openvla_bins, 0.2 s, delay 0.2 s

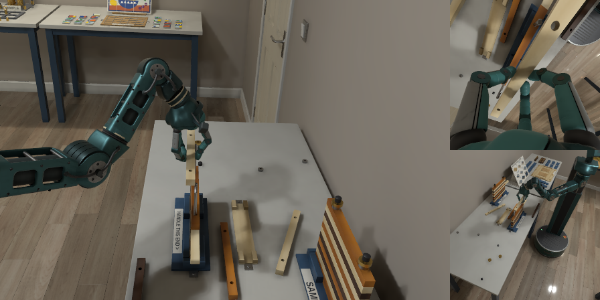R -101 13 1141, -1 86 51, -100 2 -6, 19, tips 0 -26 153, 12 7 149, -12 7 149. Base. Camera 864, 6 -86 -50

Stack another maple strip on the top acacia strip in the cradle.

131 130 130 130 128 128 8 128 128 128 128 128 128 128 128 128 128 128 128
